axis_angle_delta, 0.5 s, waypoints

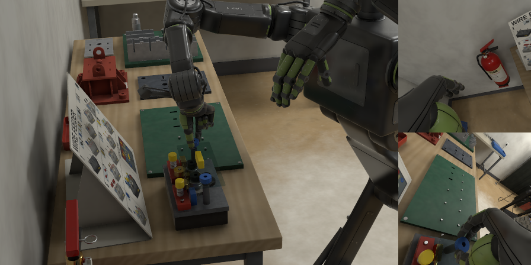R 412 -184 993, 0 2 -100, -68 -74 -1, 18, tips 15 31 123, 24 64 124, 6 65 125, -10 42 56, -22 42 51. L 404 212 1278, 0 0 -100, -100 0 0, 96, tips 15 12 123, 21 -106 124, 4 -106 125, -13 -107 122, -28 -104 102. Base. Camera 1109 1028 1766, -45 -76 -47, -85 53 -4

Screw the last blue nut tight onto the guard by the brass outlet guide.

right position: -0.3 -0.2 0.1; rotation: 0.01 0.00 -1.00 65.7; gripper: 0.3; thumb: 0.1 1.8 -0.6; index: -0.2 -0.8 -0.2; middle: 0.0 -1.0 -0.4; ring: 0.0 0.2 -0.1; little: 0.0 0.0 0.0
left position: 0.0 -0.1 0.0
base: 0.0 0.0 0.0
